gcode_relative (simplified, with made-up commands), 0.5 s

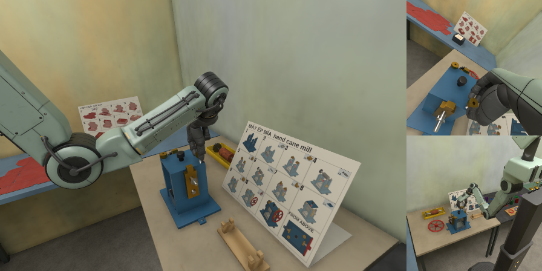R 568 48 226, 0 0 -100, 25 97 0, 19, tips 19 36 148, 31 74 150, 8 76 150, -13 51 67. Base. Camera 261 -510 553, 47 79 -38, 83 -54 -10

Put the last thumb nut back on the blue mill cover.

G91 G1 X0.1 Y-0.9 Z-7.1 A0.8 B0.2 C0.0 S4.7
